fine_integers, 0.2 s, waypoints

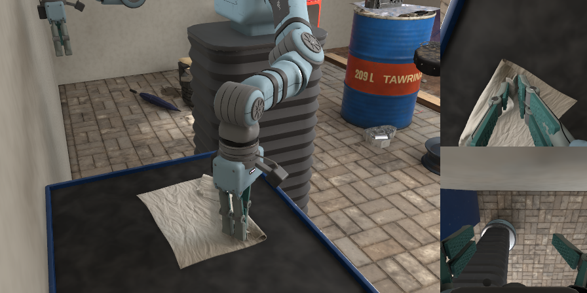R 553 -212 1126, 0 0 -100, 0 -100 0, 120. L 325 609 986, 0 0 -100, 83 55 0, 15. Camera 563 1139 1456, -32 -82 -47, -93 37 -2
55314,-21160,112604,31407,7,-25,11996,32520,60906,98612,14825,27696,38,1486

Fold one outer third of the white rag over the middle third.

55286,-21171,112621,31411,9,-15,11999,33067,61284,98583,14791,27635,193,1485
